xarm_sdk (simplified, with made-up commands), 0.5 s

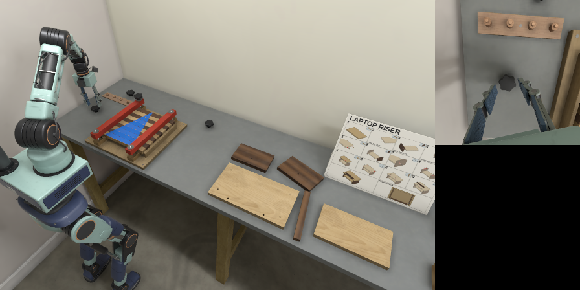R 500 339 61, 0 -1 -100, 32 -95 1, 57. Base. Camera -329 -909 991, 64 34 -68, 49 -87 2
arm.set_servo_cartesian([500.0, 338.9, 60.8, 179.6, 0.2, 18.9])
arm.set_gripper_position(352)
base.move(0.0, 0.0, 0.0)

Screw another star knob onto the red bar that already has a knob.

arm.set_servo_cartesian([499.6, 338.8, 33.1, 179.8, 0.0, 18.9])
base.move(0.1, 0.0, 0.0)
